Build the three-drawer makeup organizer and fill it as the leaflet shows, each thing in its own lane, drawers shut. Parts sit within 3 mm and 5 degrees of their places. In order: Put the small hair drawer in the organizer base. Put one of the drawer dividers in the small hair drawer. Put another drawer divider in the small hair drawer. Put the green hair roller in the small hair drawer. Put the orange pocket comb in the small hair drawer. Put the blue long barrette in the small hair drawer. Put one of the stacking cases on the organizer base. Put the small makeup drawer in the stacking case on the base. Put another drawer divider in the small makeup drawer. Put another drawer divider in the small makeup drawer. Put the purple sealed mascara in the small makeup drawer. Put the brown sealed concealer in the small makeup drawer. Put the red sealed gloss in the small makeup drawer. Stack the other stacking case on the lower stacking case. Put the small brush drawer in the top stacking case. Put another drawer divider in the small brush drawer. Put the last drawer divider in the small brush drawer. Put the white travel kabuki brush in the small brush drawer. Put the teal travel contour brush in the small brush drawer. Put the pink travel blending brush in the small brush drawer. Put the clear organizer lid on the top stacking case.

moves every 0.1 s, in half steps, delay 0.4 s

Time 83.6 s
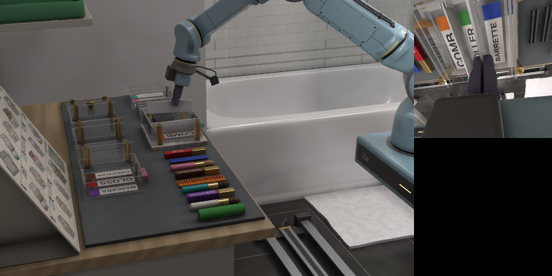C523 R468640647473596494473499596001e545551620

R498516498503500493500
R496522499501500496500
R494526499
R496522499
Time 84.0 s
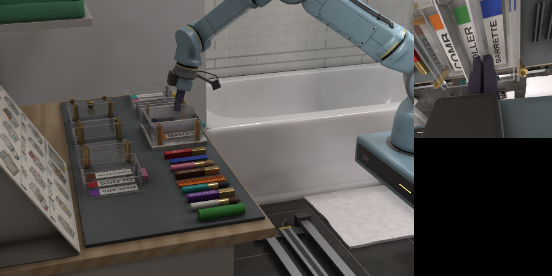C523 R469644647476597495474499596001e544553620

R500516498
hold
R500502500
hold
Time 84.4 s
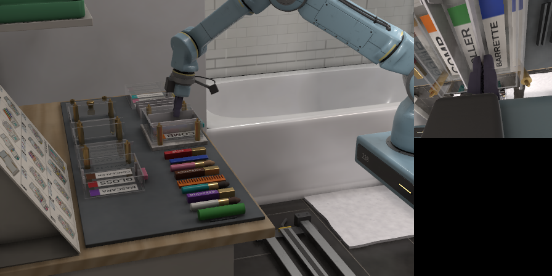C523 R468648647479598496474499596001e541557619

hold
hold
R500502500500500498510
R500502500500500498503
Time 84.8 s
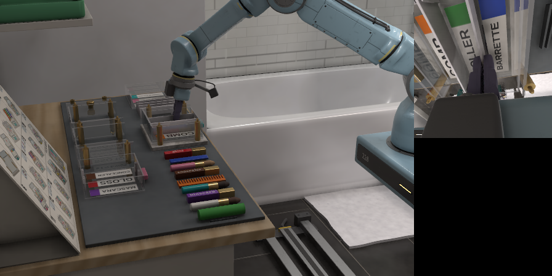C523 R468650647479598496474499596001e541558620

hold
hold
hold
hold
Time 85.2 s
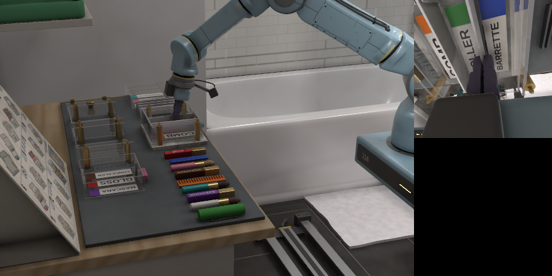C523 R468650647479598496474499596003e541558620

hold
hold
hold
hold
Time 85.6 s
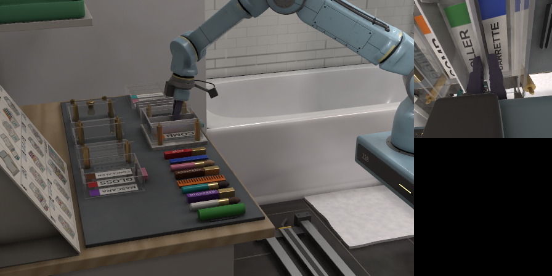C523 R468651647480598496474499596008e541559620

hold
hold
hold
hold
